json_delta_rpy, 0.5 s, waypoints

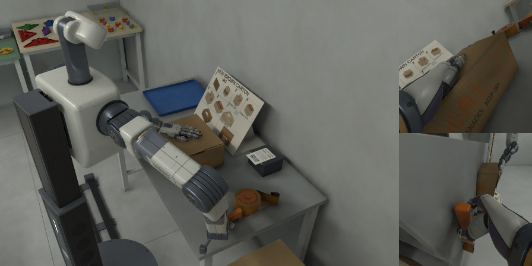R 332 -432 25, 74 -10 -67, 13 99 0, 46, tips 15 16 124, 23 77 125, 6 78 125, -10 40 66, -21 39 60. L 475 -3 67, 26 -37 -89, -59 67 -45, 29, tips 55 -104 74, 27 -143 97, 4 -154 102, -18 -145 97, -40 -123 85. Base. Camera -411 -1052 1154, 56 58 -59, 73 -69 0

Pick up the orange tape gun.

{"right": {"position": {"x": 1.4, "y": 0.0, "z": -0.1}, "rotation": {"roll": 0.0, "pitch": 0.1, "yaw": 0.0}, "grip": 0.31, "thumb": {"thumb_x": 0.1, "thumb_y": 8.0, "thumb_z": 0.0}, "index": {"index_x": 0.0, "index_y": -7.9, "index_z": 0.0}, "middle": {"middle_x": 0.0, "middle_y": -9.9, "middle_z": 0.0}, "ring": {"ring_x": 0.0, "ring_y": 0.0, "ring_z": 0.1}, "little": {"little_x": 0.0, "little_y": 0.0, "little_z": 0.3}}, "left": {"position": {"x": -4.6, "y": 2.2, "z": -16.7}, "rotation": {"roll": 2.1, "pitch": 2.7, "yaw": -0.4}, "grip": 0.26, "thumb": {"thumb_x": -0.2, "thumb_y": 0.6, "thumb_z": 0.8}, "index": {"index_x": 0.0, "index_y": 2.0, "index_z": 2.0}, "middle": {"middle_x": 1.2, "middle_y": 6.1, "middle_z": 6.1}, "ring": {"ring_x": 1.0, "ring_y": 9.0, "ring_z": 9.0}, "little": {"little_x": 1.2, "little_y": 3.7, "little_z": 4.0}}, "base": {"forward": 0.0, "left": 0.1, "turn_left": 0.0}}
